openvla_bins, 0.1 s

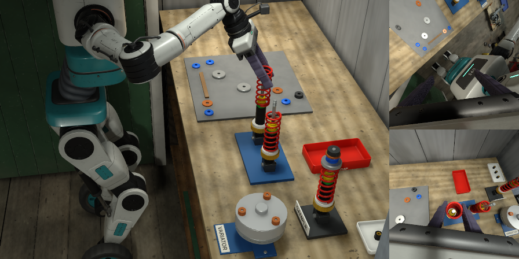R 209 -144 1595, 50 73 47, -16 61 -78, 43. L -120 -591 1807, -21 94 28, -36 19 -91, 128. Base. Camera 1124, -1 -78 -62

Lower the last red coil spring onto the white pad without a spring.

129 132 131 128 128 128 66 128 128 128 128 128 128 255 128 128 128
